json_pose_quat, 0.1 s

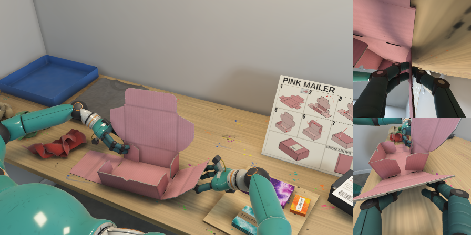R 506 -222 65, 14 87 -48, 99 -16 0, 42, tips 0 -28 145, 12 35 145, -12 27 146. L 561 96 48, 0 -88 -48, 98 11 -19, 0, tips 0 5 145, 12 -11 146, -12 -12 143. Base. Camera -320 -630 954, 71 41 -57, 47 -88 -4
{"right": {"position": [0.506, -0.222, 0.065], "rotation": [0.331, -0.653, -0.559, -0.390], "gripper": 0.042, "thumb": [0.000, -0.028, 0.145], "index": [0.012, 0.035, 0.145], "middle": [-0.012, 0.027, 0.146]}, "left": {"position": [0.561, 0.096, 0.048], "rotation": [0.321, 0.536, 0.671, -0.399], "gripper": 0.000, "thumb": [0.000, 0.005, 0.145], "index": [0.012, -0.011, 0.146], "middle": [-0.012, -0.012, 0.143]}, "base": [0.000, 0.000, 0.000]}

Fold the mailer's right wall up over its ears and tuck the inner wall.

{"right": {"position": [0.503, -0.209, 0.080], "rotation": [0.327, -0.615, -0.594, -0.403], "gripper": 0.040, "thumb": [0.000, -0.024, 0.144], "index": [0.012, 0.034, 0.145], "middle": [-0.012, 0.024, 0.146]}, "left": {"position": [0.559, 0.097, 0.039], "rotation": [0.316, 0.539, 0.673, -0.396], "gripper": 0.001, "thumb": [0.000, -0.016, 0.132], "index": [0.012, 0.014, 0.133], "middle": [-0.012, 0.002, 0.137]}}
